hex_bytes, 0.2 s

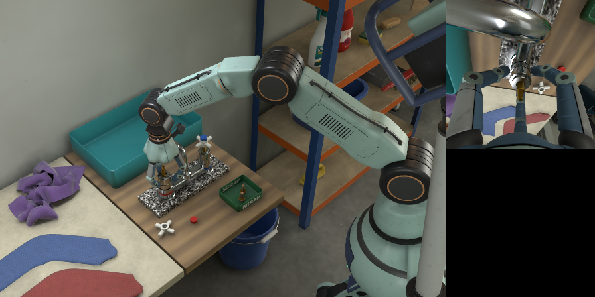R -170 1129 1108, 0 100 0, 45 0 -89, 43, tips 0 -29 146, 25 15 146, -26 15 147. Base. Camera 1226, 0 68 74, 100 0 0

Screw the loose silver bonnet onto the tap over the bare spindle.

800800800800800800C248008368027C97DE7FF82F7DC800800800800
